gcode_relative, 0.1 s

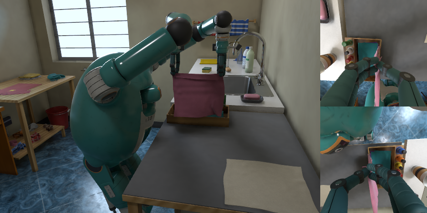R 220 153 260, -1 0 -100, -5 100 0, 0, tips 0 -17 143, 12 -7 143, -12 -5 143. L 436 174 257, 1 1 -100, 5 -100 -1, 0, tips 0 15 144, 12 3 144, -12 3 144. Base. Camera 516 -1000 524, -29 89 -35, 95 30 -4

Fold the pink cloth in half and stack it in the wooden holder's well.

T1 G91 G1 X0.0 Y0.0 Z1.5
T2 G91 G1 X-0.1 Y0.0 Z1.0 A0.0 B0.0 C0.0 S0.5
